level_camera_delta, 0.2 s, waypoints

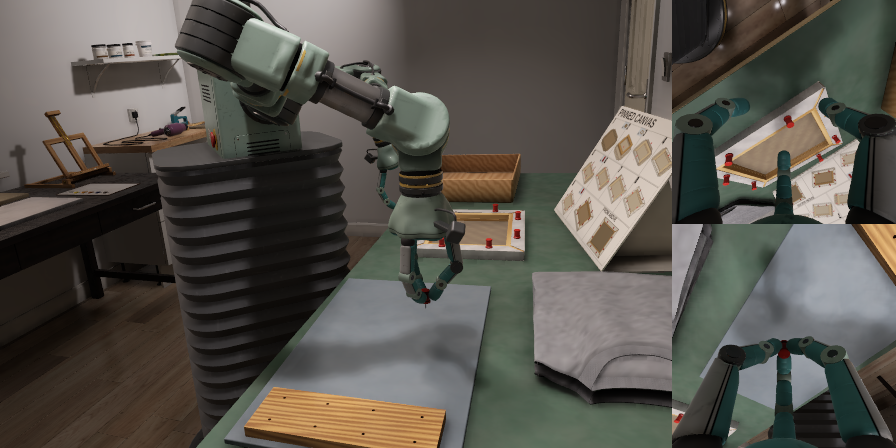R 103 339 737, 0 100 0, -98 0 18, 7, tips 0 -11 146, 10 6 146, -10 6 145. L 161 357 1371, 34 94 4, 31 -15 94, 87, tips 0 52 147, 45 -26 146, -44 -25 147. Base. Camera 441, -2 29 96, 100 8 0

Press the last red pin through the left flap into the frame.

R520500580501500500493t500510495i486492492m514492492 L500500500500500500501t500501499i500500500m500500500 B500500501
